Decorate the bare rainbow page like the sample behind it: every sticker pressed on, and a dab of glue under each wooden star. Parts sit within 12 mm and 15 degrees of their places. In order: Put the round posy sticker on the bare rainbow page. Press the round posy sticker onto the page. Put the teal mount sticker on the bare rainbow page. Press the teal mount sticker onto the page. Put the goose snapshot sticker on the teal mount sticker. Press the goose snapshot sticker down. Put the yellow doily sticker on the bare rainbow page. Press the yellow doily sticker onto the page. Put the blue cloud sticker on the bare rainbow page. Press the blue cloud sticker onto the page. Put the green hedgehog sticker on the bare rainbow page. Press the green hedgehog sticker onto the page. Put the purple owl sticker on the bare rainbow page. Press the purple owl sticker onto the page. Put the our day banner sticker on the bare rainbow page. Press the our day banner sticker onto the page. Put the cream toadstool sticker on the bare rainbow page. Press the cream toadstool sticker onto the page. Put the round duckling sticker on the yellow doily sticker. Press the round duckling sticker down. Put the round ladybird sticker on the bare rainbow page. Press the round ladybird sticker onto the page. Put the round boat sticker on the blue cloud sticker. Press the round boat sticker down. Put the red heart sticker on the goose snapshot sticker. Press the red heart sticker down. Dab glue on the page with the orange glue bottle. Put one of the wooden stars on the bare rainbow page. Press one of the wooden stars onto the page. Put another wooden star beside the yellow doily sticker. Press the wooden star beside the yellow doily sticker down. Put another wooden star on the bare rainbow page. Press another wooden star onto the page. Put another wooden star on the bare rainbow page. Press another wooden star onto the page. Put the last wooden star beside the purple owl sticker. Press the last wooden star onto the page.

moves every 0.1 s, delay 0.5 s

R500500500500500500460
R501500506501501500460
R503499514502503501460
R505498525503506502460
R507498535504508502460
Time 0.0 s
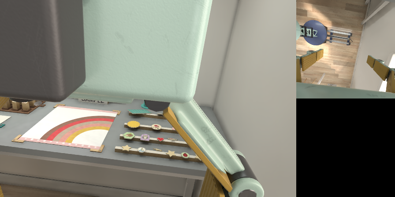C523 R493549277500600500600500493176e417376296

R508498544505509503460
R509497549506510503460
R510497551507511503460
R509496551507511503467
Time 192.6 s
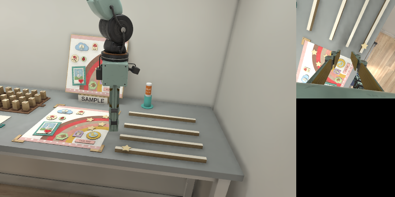C523 R480597410499600501512501401048e423415373

R505512496499501499500
R502508501
hold
hold
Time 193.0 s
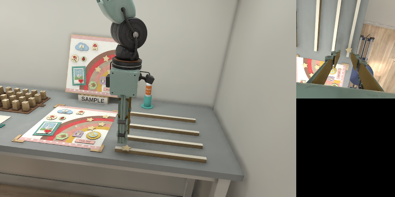C523 R490599396499600501492501400048e430417365

hold
R500508500
R500515500
R501514501
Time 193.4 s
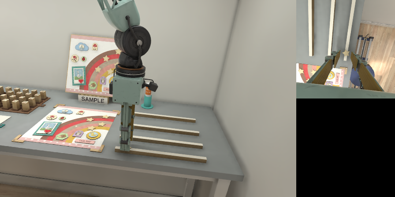C523 R491602395500600501491501400048e433420365

R500506500
hold
hold
hold
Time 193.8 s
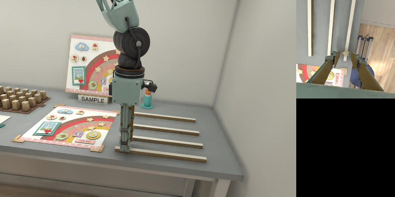C523 R491606395500600500491500400048e435421366

R500500500500500500481
hold
hold
hold
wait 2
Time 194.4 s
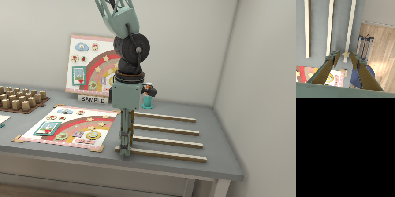C523 R491607395500600500491500400048e435422367

R500500500500500500495
hold
hold
R500492500
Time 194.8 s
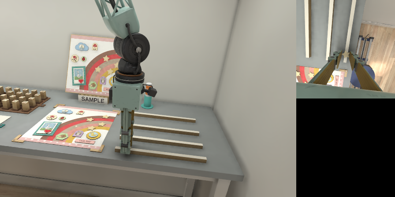C523 R491607395500600500491500400033e435422367

R498483501
R490479507
R481483514
R470490521
R462494527
R458498529
R458500529
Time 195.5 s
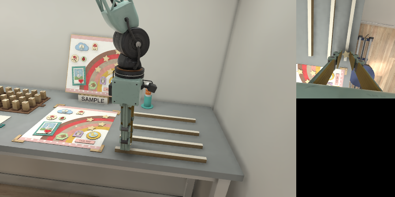C523 R490601396500600501491501400033e431418366

R459500529
R459501529
R459500529
R459501529
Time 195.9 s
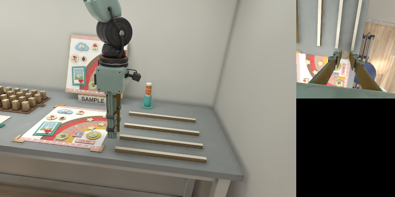C523 R474598406502600499491500400033e420413373

R459502529
R461507527
R468515522
R477521516
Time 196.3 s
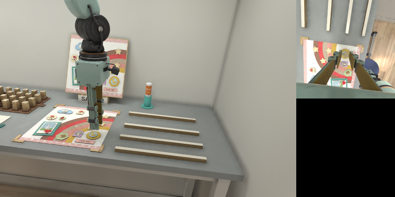C523 R455599418502600499491500400033e410411381

R488521509
R496517503
R500511500
R500506500501500500510
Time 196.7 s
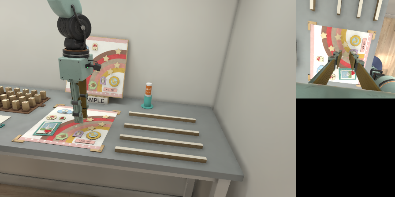C523 R438602429502600499491499400033e402411391

R500503500500500500508
hold
hold
hold
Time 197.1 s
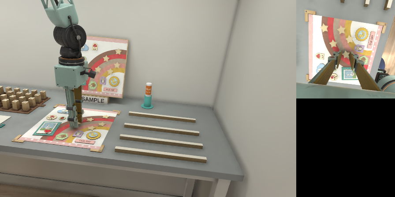C523 R435609432500600500491500400033e404416396

hold
hold
hold
R500497500
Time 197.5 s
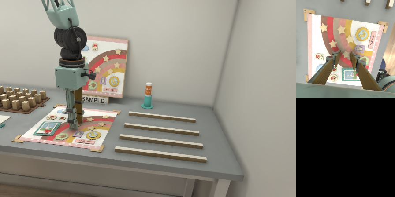C523 R435610432500600500491500400041e404416397

R500494500500500500490
R500495500500500500472
hold
hold
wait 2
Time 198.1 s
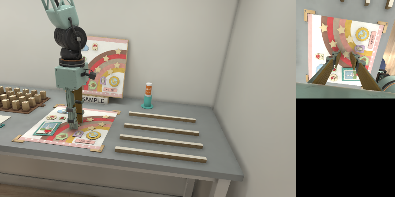C523 R435608432500600500491500400041e404416396

R500501500
R500506500
R500511500
R500509500
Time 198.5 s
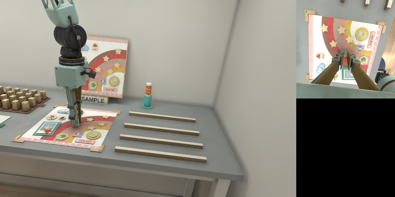C523 R435608432500600500491500400013e403415396

hold
hold
R500498500
R500487500500500500540
R499476498500500500540
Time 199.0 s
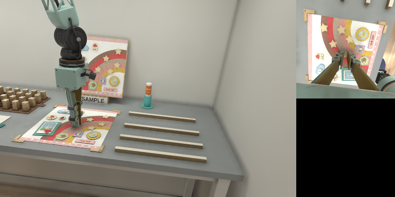C523 R435609432500600500491500400013e404416397

R500470496500500500540
R499467492500500500540
R499464487500500500540
R498465483500500500540
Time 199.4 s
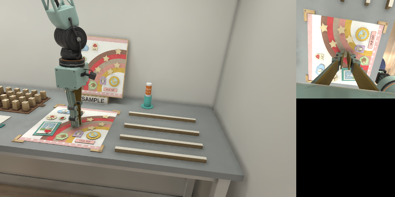C523 R435609432500600500491500400013e403415395

R498471482499500501540
R498479484499500501540
R498487487499500501540
R499494493499500500540
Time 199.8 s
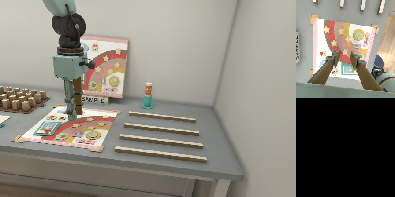C523 R435595429500600500491500400059e396405385

R500498498499500500540
R500500500499500500538
hold
hold
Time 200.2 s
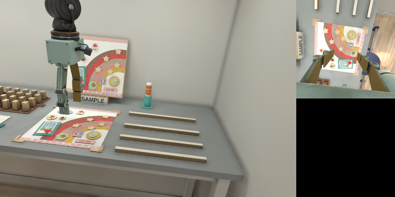C523 R434583422500600501491501400117e390398375

hold
hold
hold
hold
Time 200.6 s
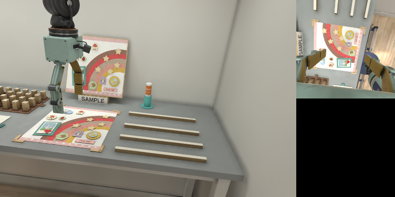C523 R434582420500600500491500400174e390398375

hold
hold
hold
hold
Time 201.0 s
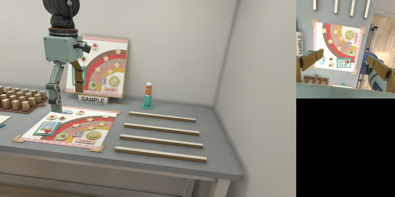C523 R434582421500600500491500400176e390398375

hold
hold
hold
hold
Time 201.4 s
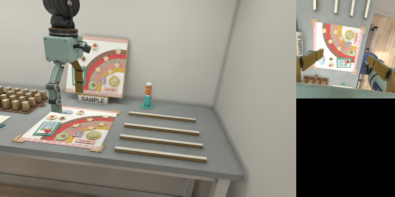C523 R434582421500600500491500400176e390398375

done
